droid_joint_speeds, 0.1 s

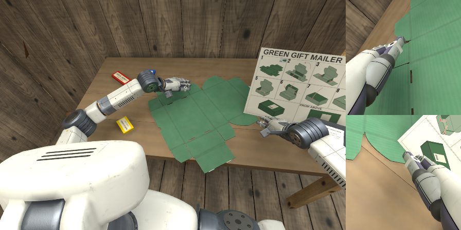R joints 49 95 -52 122 78 -57 28, 443 -407 858, -8 1 -100, 99 9 -8, 29, tips 56 104 74, 27 143 97, 5 153 102, -18 145 97, -40 123 85. L joints 72 23 -68 84 59 -62 20, 655 1 851, 7 -7 -100, -78 61 -10, 28, tips 57 -103 75, 26 -140 102, 5 -154 102, -18 -145 97, -40 -123 85. Torso joints 562. Base. Camera 44 -145 1533, 58 17 -80, 15 -98 -10

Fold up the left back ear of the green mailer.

[-0.18, -0.17, -0.18, 0.39, -0.80, 0.65, 0.43, 0.70, 0.000, 0.000, 0.000, 0.000, 0.000, 0.000, 0.000, 0.000, 0.000, 0.000, 0.000, 0.000, 0.000, 0.000, 0.000, -0.39, 0.69, 0.15, 0.53, 0.42, 0.48, -0.79, 0.70, -0.024, -0.008, -0.002, 0.000, 0.000, 0.000, 0.000, 0.000, 0.000, 0.000, 0.000, 0.000, 0.000, 0.000, 0.000, 0.000, 0.000, 0.000, 0.00]
